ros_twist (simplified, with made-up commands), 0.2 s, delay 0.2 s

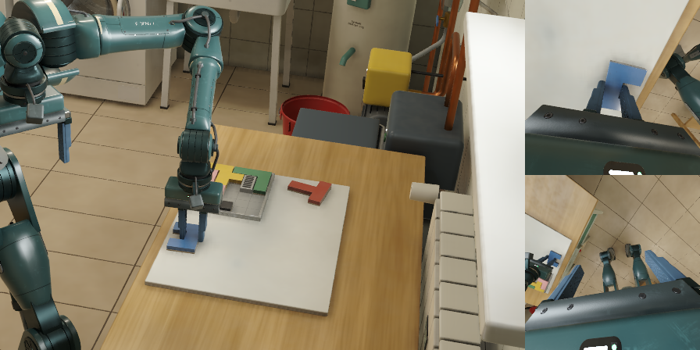R 416 12 337, 0 0 -100, 0 -100 0, 110. L 356 376 30, 0 0 -100, -69 -72 0, 28. Base. Camera 1586 -460 1083, -66 54 -52, 60 80 8

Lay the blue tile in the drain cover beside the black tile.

right_twist: {linear: {x: 0.000, y: 0.000, z: 0.000}, angular: {x: 0.00, y: 0.00, z: 0.00}}
right_gripper: {position: 0.110}
left_twist: {linear: {x: -0.026, y: 0.142, z: 0.097}, angular: {x: 0.00, y: 0.00, z: -0.02}}
left_gripper: {position: 0.019}
cmd_vel: {linear: {x: 0.000, y: 0.000}, angular: {z: 0.00}}
